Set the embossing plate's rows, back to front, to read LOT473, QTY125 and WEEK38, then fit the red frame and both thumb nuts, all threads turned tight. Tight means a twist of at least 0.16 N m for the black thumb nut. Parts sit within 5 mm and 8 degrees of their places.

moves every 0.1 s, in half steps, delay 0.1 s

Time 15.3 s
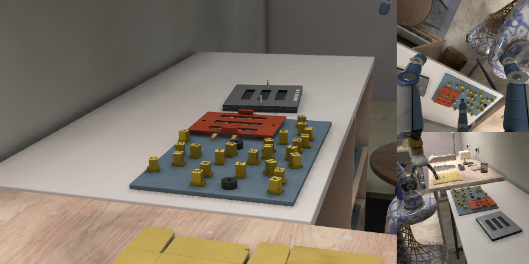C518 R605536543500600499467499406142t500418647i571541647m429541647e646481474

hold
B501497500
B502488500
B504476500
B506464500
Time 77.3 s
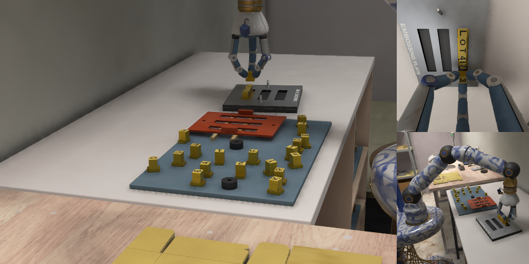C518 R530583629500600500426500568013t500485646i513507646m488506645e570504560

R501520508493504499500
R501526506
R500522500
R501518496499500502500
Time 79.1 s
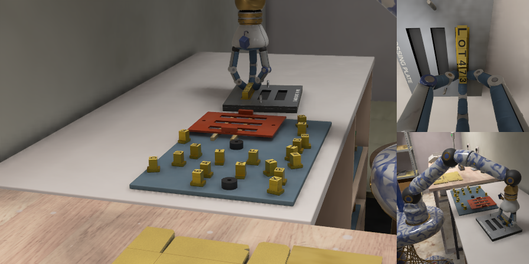C518 R530591629500600496428502569016t500483646i514508646m487507645e568508563

Rm498501501
R500498500t500498500i502501500m498502501
R500490500m497502501
R500478497m498502501
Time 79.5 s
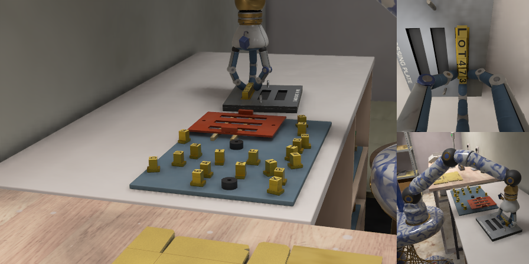C518 R530591629500600496428502569022t500480646i517509646m484509645e568508563

R501460493500498500500i501501501m498501501
R502446481500496500500
R503454456500490500500
R505470427501484498500
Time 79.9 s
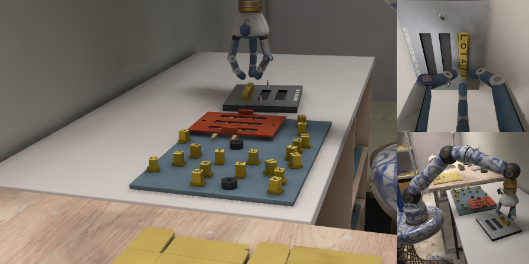C518 R530582627499600496426502568025t500480646i518510647m482510646e570505561

R506486397501478498500
R509494378500474500500
R509498368500472500500
R509500363501470498500
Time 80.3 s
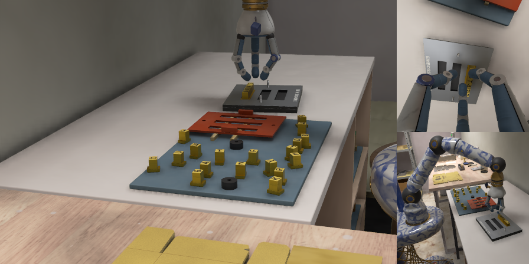C518 R531580605500600497416501555026t500480646i519511647m482510646e576492547

R510500361500470497500
R510498364498470499500
R510498364498470499500
R509498363500472500500
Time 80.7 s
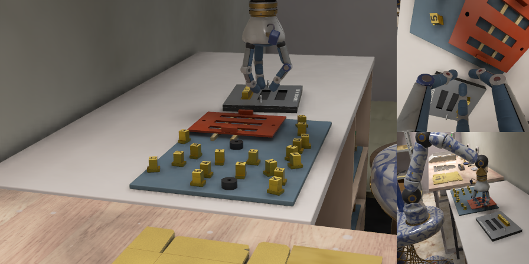C518 R533580576500600498406501535026t500480646i519511647m482510646e588482533

R509500363500472500500
R509500363500470500500
R509500365498470499500
R510498364498470499500
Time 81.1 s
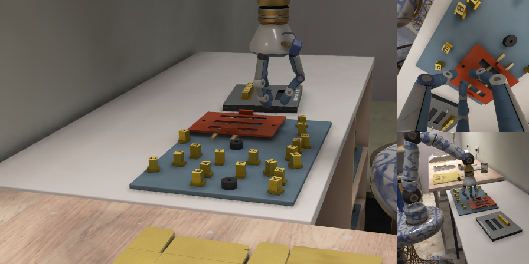C518 R535580548500600500401500515026t500480646i519511647m482510646e600478525

R510498364498470499500
R511500367500472500500
R508504383500476500500
R506510401498480499500
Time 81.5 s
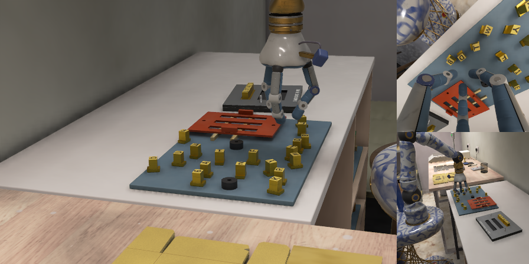C518 R537580521500600501400500494026t500480646i519511647m482510646e607476521

R503518433497486500500
R502524463497492500500
R501518486
R499512494
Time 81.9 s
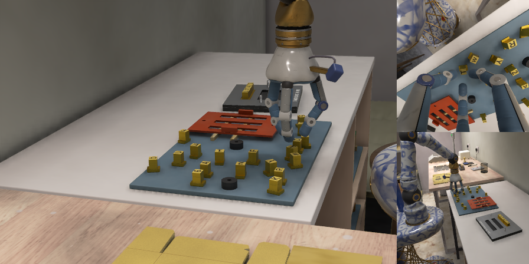C518 R538584509500600500401500485026t500480646i519511647m482510646e605477519

hold
hold
hold
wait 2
R499518504t500504500i495497499m504498500
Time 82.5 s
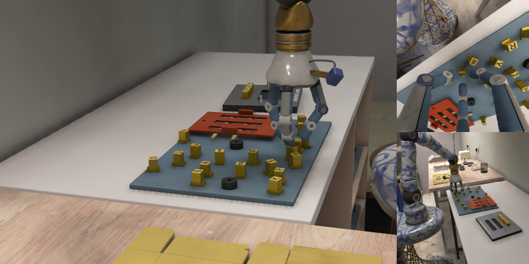C518 R538585508500600500401500485026t500480646i519511647m482510646e604477518

R498534506500498500500
R499534504t500504500i495497500m504498500
R499522502i499499500m501499500
R500512500t500502499i497498498m504498498
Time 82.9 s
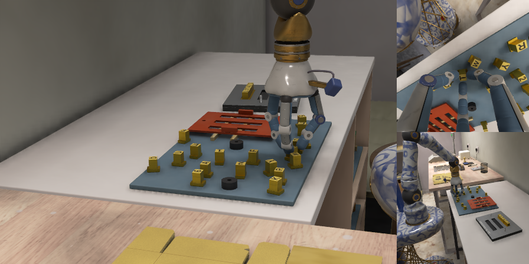C518 R538590509501600500401501485017t500483646i514508646m485508646e601478518

Rt500505498i493496496m507496496
Rt500503498i495498497m505497497
Rt500504499i496497498m503498499
Ri495496498m503498499
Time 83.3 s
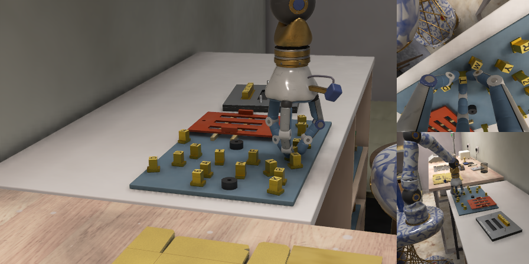C518 R538592509500600500401500485013t500484646i513508645m489506645e600478517

Rt500505498m504498498
hold
hold
R500492500
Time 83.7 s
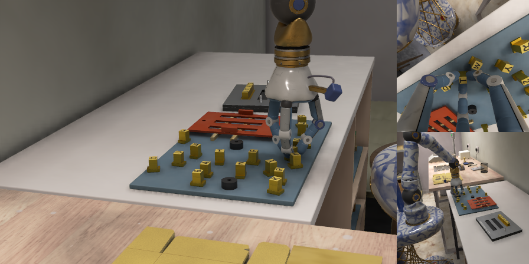C518 R537592509500600500401500485012t500485646i512508646m489506645e600478517

R500478500
R500456503500504500500
R499440507500510500500
R498444522502524501500i494494497m505498498
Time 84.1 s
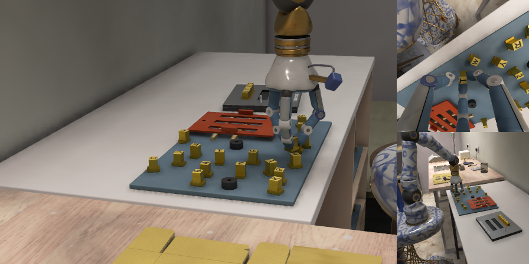C518 R538585509500600500401500486013t500485646i513508646m489506645e603477518

R499462536500538500500t500505498i493494496m506497497
R498482553500556500500t500506497i492493495m507497496
R498494563500572500500t500507497m507496496
R499500571501580498500
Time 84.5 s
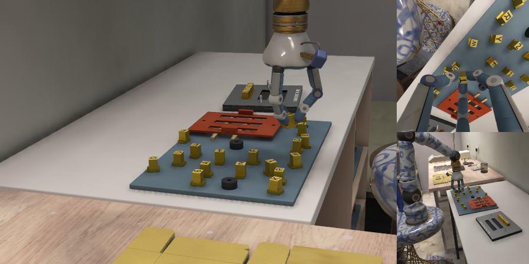C518 R537579518500600500402500518012t500485646i512507646m490506644e608476521

R498500573501582498500
R498500573500584500500
R498500573502584501500
R499500574502584501500
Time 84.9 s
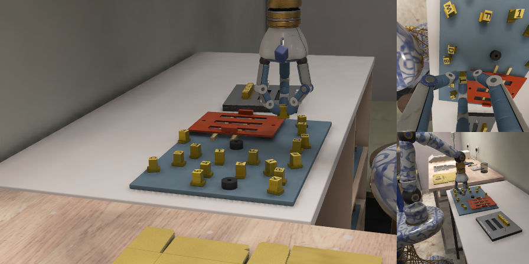C518 R537579532500600500429500570012t500485646i512507646m490506644e607476522

R498500573500582500500
R499498571500582500500
R499498574501584498500e479504501
R499500574503584500500e474504500
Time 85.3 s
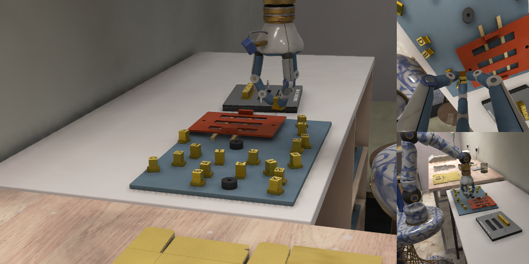C518 R537579548500600499481501598012t500485646i512507646m490506644e604477524

R497500570502582501500i493492495m507497497
R498500573502582501500
R499500574500582500500
R498500573500582500500
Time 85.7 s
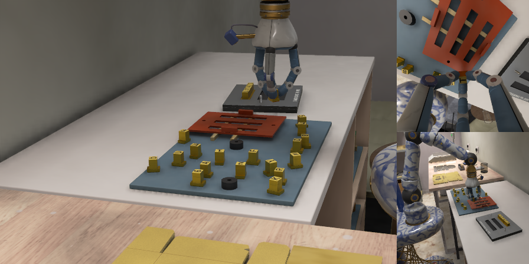C518 R536579563500600500540500592012t500485646i513507646m490506645e599478525

R498498573503582500500
R498500573503584500500
R499500571502584501500
R499500574500584500500
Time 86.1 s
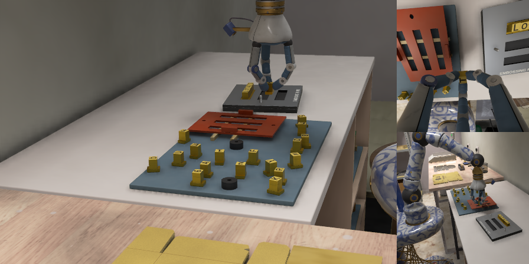C518 R536579578500600500585500553012t500485646i513507646m490506645e591481527

R500500572500582500500
R499500571502582501500
R498500573503582500500
R498500573501582498500
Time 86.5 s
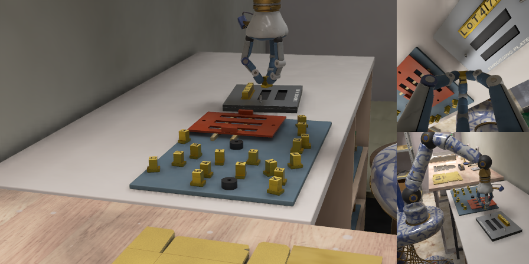C518 R536579593500600500600500496012t500485646i513507646m490506645e581485531

R499500571500580500500
R501502562502572501500
R500506554502562501500
R498516537502542501500
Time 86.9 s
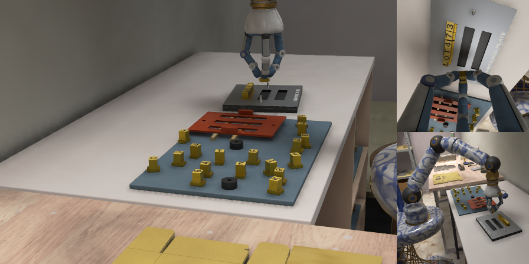C518 R536579607500600500583500445012t500485646i513507646m490506645e572492537

R501522521500524500500
R501518508500510500500
R499510502
R500504500502500501500
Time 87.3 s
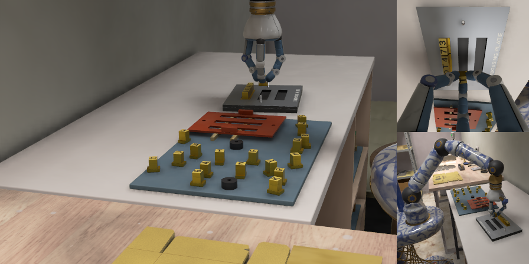C518 R535583611500600500573500432012t500485646i513507646m490506645e568497540

hold
Rm505497497
hold
hold
R500510497508512496500
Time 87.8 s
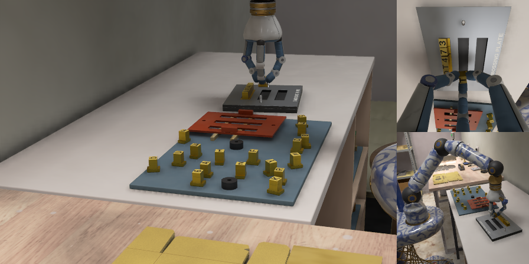C518 R536583611500600500573500432012t500485646i513507646m490506645e568496540

R499520494515524494500
R498524493512518494500
R501524498
R502522501
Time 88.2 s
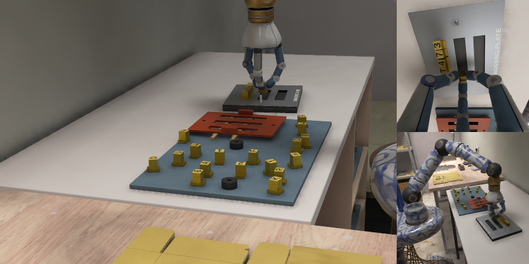C518 R535587610503600507565503424012t500485646i513507646m490506645e566497536

R500518500
R500514500
R500510503
R500506503
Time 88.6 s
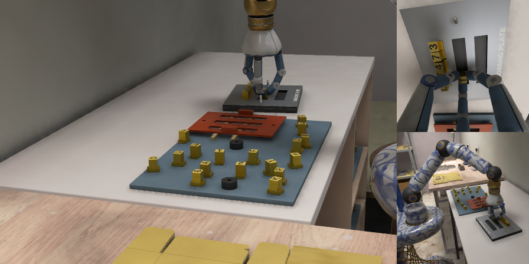C518 R536591611503600507565503424012t500485646i513507646m490506645e564499536

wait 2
Rt500504498i496496498m502499499
Rt500499500i499500500m500500501
Ri501500500m499500500
Rt500498500i501501500m499501500
Rt500498500i502501500m498501500
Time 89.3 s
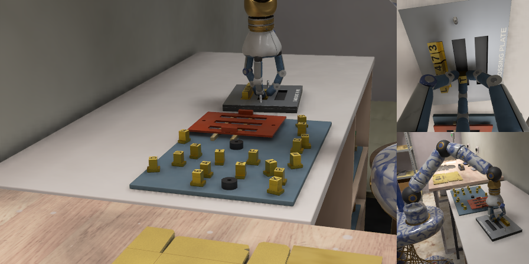C518 R536591611503600507565503424014t500483646i514508646m489506645e564499537

R500500500500502500500t500497500i502501500m497502500
Rt500498500m498501500
Ri502501500m497502500
R500496500t500499500i502501500m496502501
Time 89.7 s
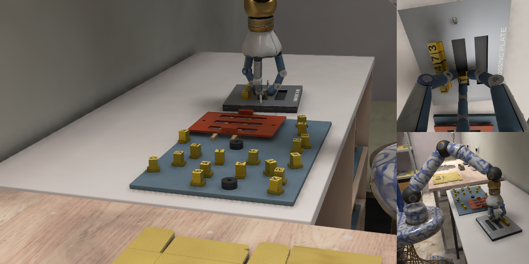C518 R536591611503600507565503424019t500480646i516509646m487508645e564499537

R500488500i502501500
R500470497500498500500m497502501
R498450493500494500500i501501500m498501501
R491448482498482499500
